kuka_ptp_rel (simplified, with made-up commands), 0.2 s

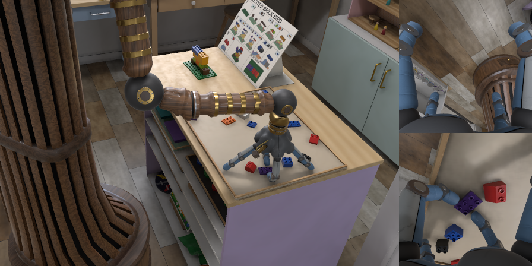R joints -36 -19 88 89 20 -88 -84, 222 -698 791, 0 1 -100, 86 52 0, 40, tips 0 -30 163, 146 0 158, 0 30 163, -146 0 157. L joints -32 24 105 68 -26 -64 85, 429 492 641, 0 0 -100, 85 -53 0, 195, tips 0 110 179, 110 0 179, 0 -110 179, -110 0 179. Torso joints 572. Base. Camera -848 -930 1787, 71 33 -62, 46 -89 5

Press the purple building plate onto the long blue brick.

R: PTP_REL {A1 0.12, A2 0.03, A3 -0.13, A4 -0.23, A5 -0.03, A6 0.27, A7 -0.07}
R: GRIP(40.2)
